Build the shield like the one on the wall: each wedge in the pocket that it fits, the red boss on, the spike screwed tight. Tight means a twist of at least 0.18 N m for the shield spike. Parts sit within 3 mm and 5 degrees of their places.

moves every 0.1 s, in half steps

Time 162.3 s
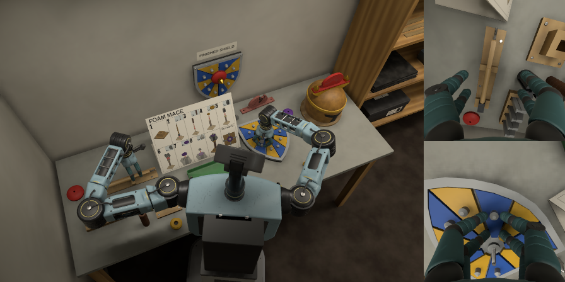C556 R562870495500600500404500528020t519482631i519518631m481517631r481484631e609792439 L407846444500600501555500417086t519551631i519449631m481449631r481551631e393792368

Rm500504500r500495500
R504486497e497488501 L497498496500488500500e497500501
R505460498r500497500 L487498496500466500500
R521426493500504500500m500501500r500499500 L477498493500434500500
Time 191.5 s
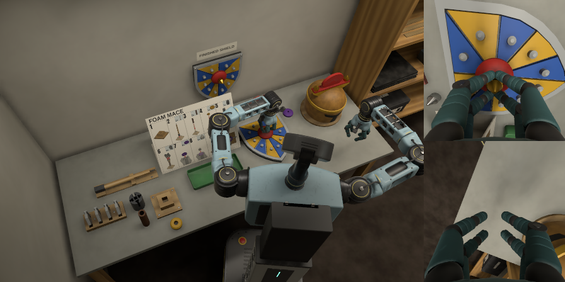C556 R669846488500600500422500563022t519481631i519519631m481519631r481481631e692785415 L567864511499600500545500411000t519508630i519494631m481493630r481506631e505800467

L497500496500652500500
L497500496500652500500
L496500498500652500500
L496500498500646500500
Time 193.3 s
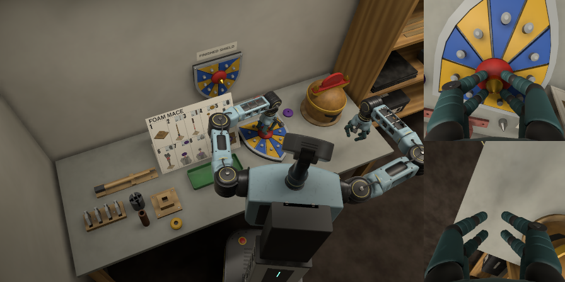C556 R669846488500600500422500563022t519481631i519519631m481519631r481481631e692785415 L567864511500600500426500433021t519518631i519481631m481482631r481518631e505799467

L499498497500492500500i500501500
L497498496500452500500e503496499
L497500496500406500500
L497500496500366500500
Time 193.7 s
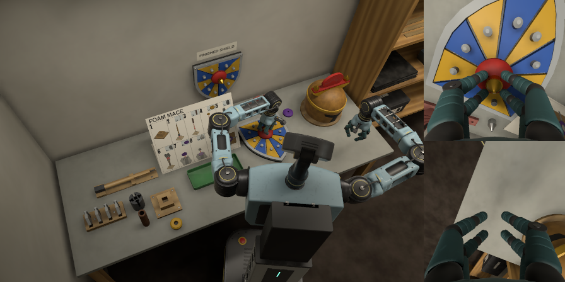C556 R669846488500600500422500563022t519481631i519519631m481519631r481481631e692784415 L567864511499600500448500415020t519518631i519482631m481482631r481518631e505799467

L499500497501348498500
L498498499501342498500
L498498499501340498500
L496498498500340500500
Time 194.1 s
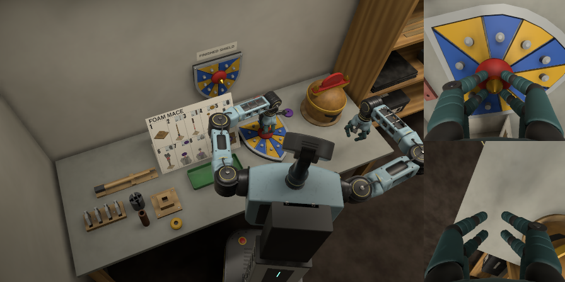C556 R669846488500600500422500563022t519481631i519519631m481519631r481481631e692784415 L567864511500600500519500402020t519518631i519482631m481482631r481518631e505799467

L496498498500338500500
L499498497500338500500
L499498497500338500500
L499500497500338500500e504496502
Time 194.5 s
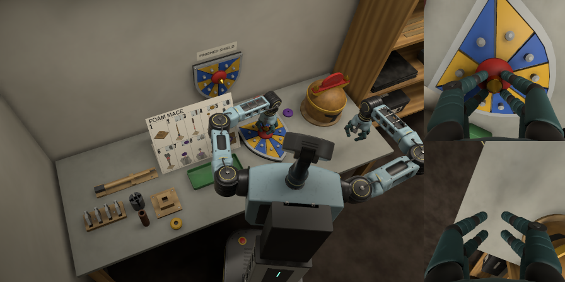C556 R669846488500600500422500563022t519481631i519519631m481519631r481481631e692784415 L567864511500600500592500462020t519518631i519482631m481482631r481518631e505800467

L498500499500340500500
L498498499500340500500
L496498498500340500500
L496498498500338500500
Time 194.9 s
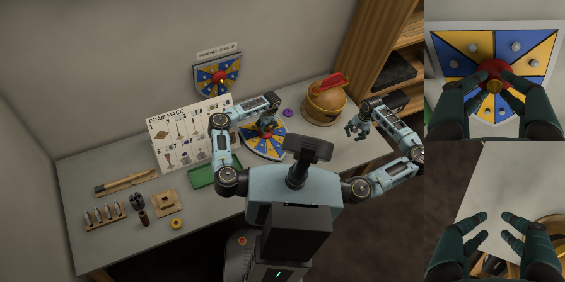C556 R669846488500600500422500563022t519481631i519519631m481519631r481481631e692785415 L567864511500600500589500546020t519518631i519482631m481482631r481518631e505799467

L497498496500338500500
L499498497500338500500
L499500497500338500500
L498500499500338500500
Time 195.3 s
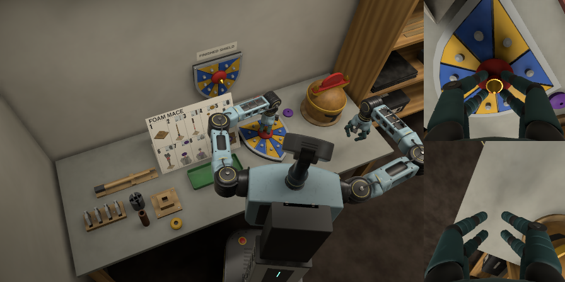C556 R669846488500600500422500563022t519481631i519519631m481519631r481481631e692785415 L567864511500600500521500598020t519518631i519482631m481482631r481518631e505800467

L496500498500340500500
L496498498500340500500
L499498497500340500500
L499498497500338500500
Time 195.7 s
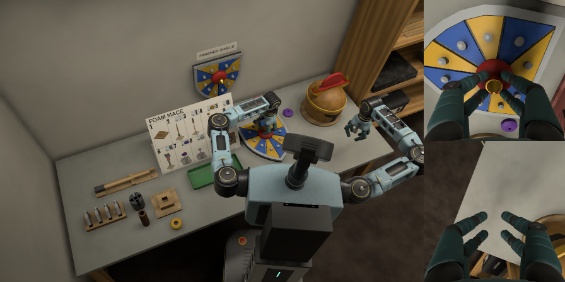C556 R669846488500600500422500563022t519481631i519519631m481519631r481481631e692785415 L567864511500600500448500586020t519518631i519482631m481482631r481518631e505800467

L499498497500338500500
L498498499500338500500
L498498499500344500500t500495500i500504500m500505500r500495500
L498500499500370500500
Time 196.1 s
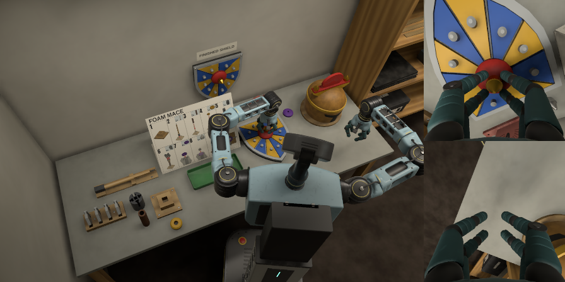C556 R669846488500600500422500563022t519481631i519519631m481519631r481481631e692785415 L567864511500600500400500505016t519516631i519484631m481484631r481516631e505801467

L496500498500404500500t500495500i500504500m500505500r500495500
L497500496501442498500t500495500i500504500m500505500r500495500
Lt500495500i500504500m500505500r500495500
Lt500495500i500504500m500505500r500495500
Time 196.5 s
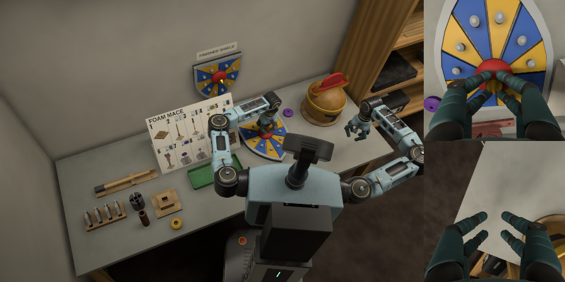C556 R669846488500600500422500563022t519481631i519519631m481519631r481481631e692785415 L567864511500600500404500473007t519510631i519488631m481489631r481511631e505801466

Lt500495500i500504500m500505500r500495500
Lt500495500i500505500m500505500r500495500
Lt499500500i500505500m500500499
L498498499500506500500t500501500i500505500
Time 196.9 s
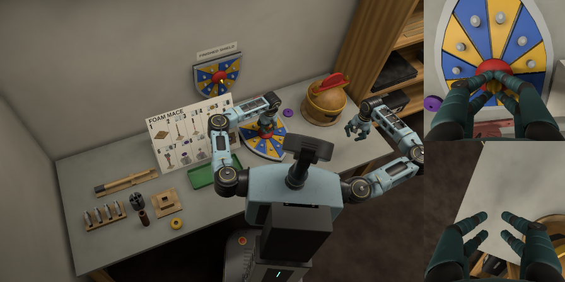C556 R669846488500600500422500563022t519481631i519519631m481519631r481481631e692785415 L567864511500600501404500472000t519507632i519492631m481491631r481507632e504801466

L498500499500542500500t500496499i500503499m500506498r500496498
L498500499500586500500t500494498i500504498m500509498r500494497
L498500499500620500500i500503498m500507498
L498500499500636500500i500505497m500506498r500493497
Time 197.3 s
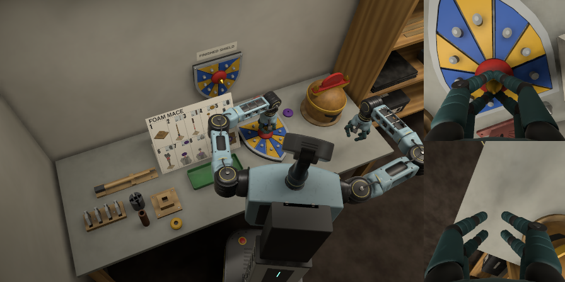C556 R669846488500600500422500563022t519481631i519519631m481519631r481481631e692785415 L567864511500600500401500515000t519503630i519492631m481496630r481505631e505801467

L499500497500640500500t500497499m500505498
L497500496500642500500i500505498
L497500496500644500500
L497500496500644500500
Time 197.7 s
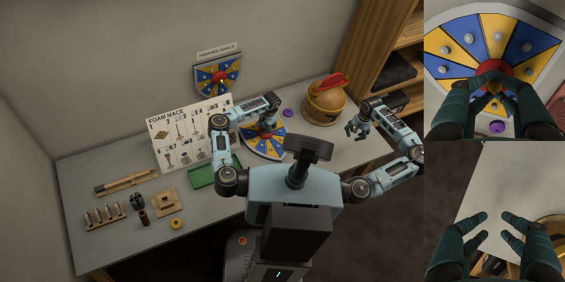C556 R669846488500600500422500563022t519481631i519519631m481519631r481481631e692785415 L567864511500600500439500579000t519503630i519493631m481496630r481505631e505801467

L497500496500644500500
L496500498500644500500
L496500498500644500500
L496500498500644500500
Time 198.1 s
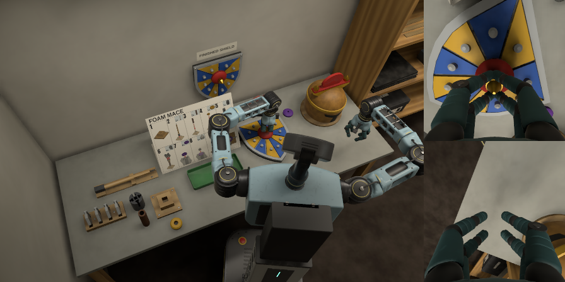C556 R669846488500600500422500563022t519481631i519519631m481519631r481481631e692785415 L567864511500600499513501599000t519503630i519493631m481497630r481505631e505801467

L496500498501644498500
L496498498501644498500
L496498498501644498500
L498500499500644500500
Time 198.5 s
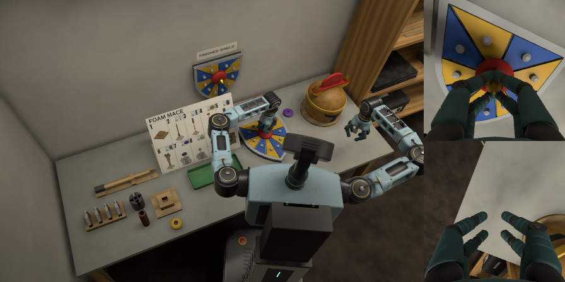C556 R669846488500600500422500563022t519481631i519519631m481519631r481481631e692785415 L567864511500600499572500569000t519503630i519493631m481497630r481505631e505800467

L498500499500642500500
L498500499500642500500
L498500499501644498500
L498500499501644498500
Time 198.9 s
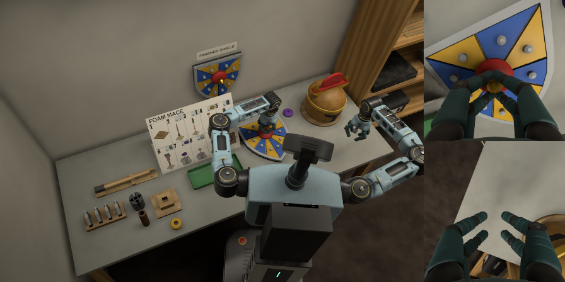C556 R669846488500600500422500563022t519481631i519519631m481519631r481481631e692785415 L567865511500600499599500489000t519503630i519493631m481496630r481505631e505800467

L498500499501644498500
L498500499501644498500
L498500499500644500500
L498500499500644500500
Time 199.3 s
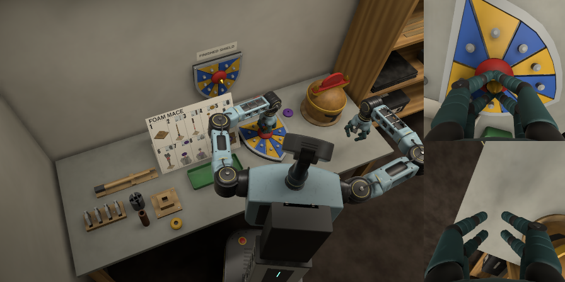C556 R669846488500600500422500563022t519481631i519519631m481519631r481481631e692785415 L567865511500600500563500422000t519503630i519493631m481497630r481505631e505800467

L498500499500644500500
L498500499501644498500
L499500497501644498500
L499500497500642500500
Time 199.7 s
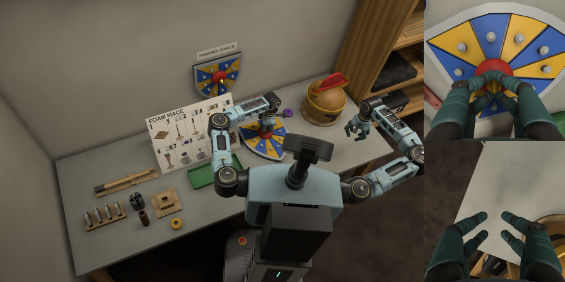C556 R669846488500600500422500563022t519481631i519519631m481519631r481481631e692785415 L567865511500600500500500400000t519503630i519493631m481497630r481505631e505800467

L499500497500642500500
L499500497500636500500
L499498497500602500500
hold
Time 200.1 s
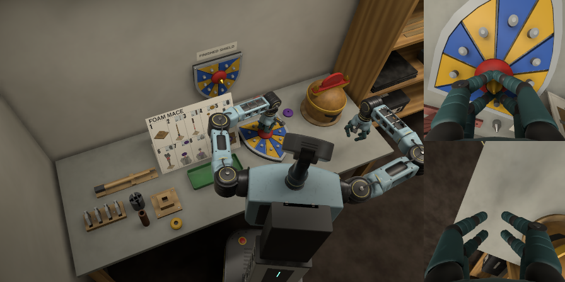C556 R669846488500600500422500563022t519481631i519519631m481519631r481481631e692785415 L567865511500600500430500428000t519503630i519493631m481497630r481505631e505799467

hold
hold
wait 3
Lt499502500i500501499m500499500r500499499
Lt499510501i500494500m500491501r500507500
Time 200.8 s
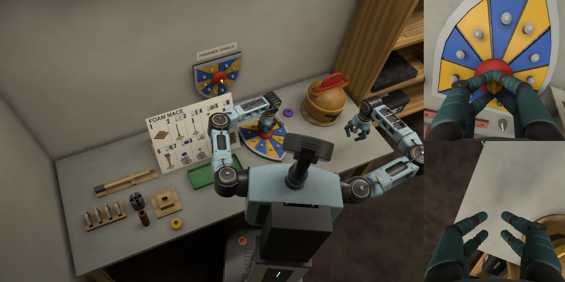C556 R669846488500600500422500563022t519481631i519519631m481519631r481481631e692785415 L567865511500600500426500432000t519503630i519493631m481496630r481505631e505799467

Lt499514501i500490500m500486501r500512500
Lt500513500i500489500m500486500r500512500
L498500499t500508500i500493500m500489500
Lt500503500m500496500r500504500
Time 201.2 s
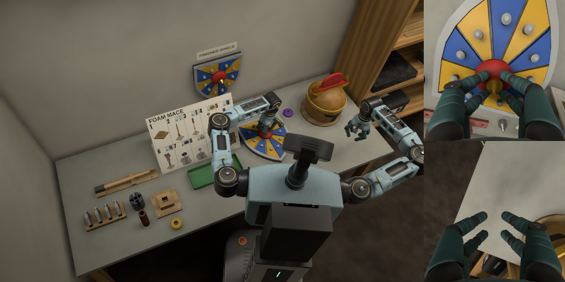C556 R669846488500600500422500563022t519481631i519519631m481519631r481481631e692785415 L567865511500600500426500432019t519518631i519483631m481482631r481517631e505799467

Lr500501500
L498500499500492500500m500501500
L499498497500452500500
L499498497500406500500
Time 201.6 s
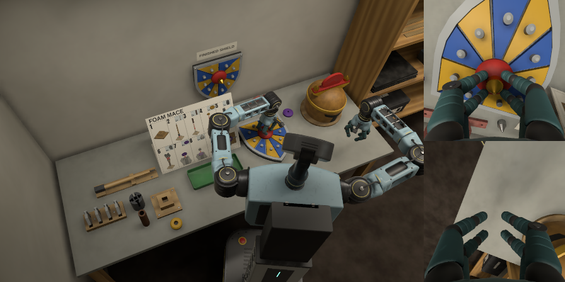C556 R669846488500600500422500563022t519481631i519519631m481519631r481481631e692785415 L567865511500600500428500431021t519518631i519482631m481481631r481518631e505799467

L497498496500366500500e503498499
L496498498500348500500
L496498498501342498500
L498500499501340498500
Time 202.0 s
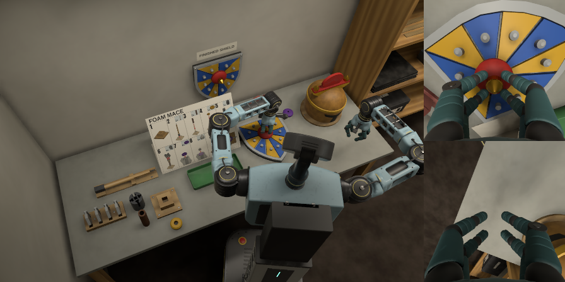C556 R669846488500600500422500563022t519481631i519519631m481519631r481481631e692784415 L567864511499600500487500401021t519518631i519482631m481482631r481518631e505799467

L498498499500340500500
L499498497500338500500
L499498497500338500500
L497498496500338500500
